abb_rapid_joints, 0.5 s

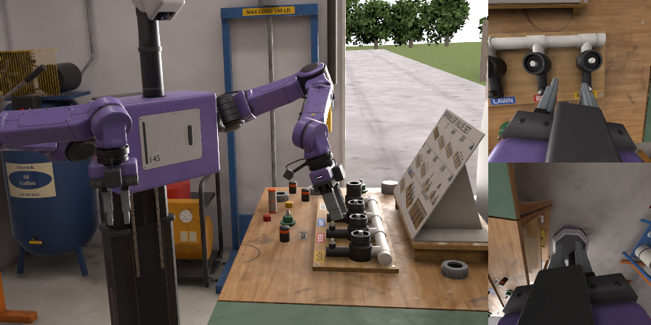R joints 144 78 48 126 -37 -115 113, 390 -310 187, 0 0 -100, -50 -86 0, 23. L joints 119 43 54 107 -72 -81 113, 548 213 105, 31 15 -94, 46 -89 1, 43. Torso joints 752. Base. Camera 1395 -799 553, -75 62 -23, 65 76 -4
T_ROB_R: MoveAbsJ [144.5,78.1,48.1,126.5,-37.2,-114.8,113.3], vmax, fine, tool0;
T_ROB_R: g_MoveTo 23.2;
T_ROB_L: MoveAbsJ [119.1,42.5,53.9,107.2,-71.7,-80.8,113.3], vmax, fine, tool0;
T_ROB_L: g_MoveTo 43.3;
Set_torso [752.0];
Set_base [0.0,0.0,0.0];

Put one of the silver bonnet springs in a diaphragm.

T_ROB_R: MoveAbsJ [144.4,78.1,48.0,126.5,-37.3,-114.7,113.2], vmax, fine, tool0;
T_ROB_L: MoveAbsJ [119.5,54.1,48.7,121.4,-64.1,-80.1,122.5], vmax, fine, tool0;
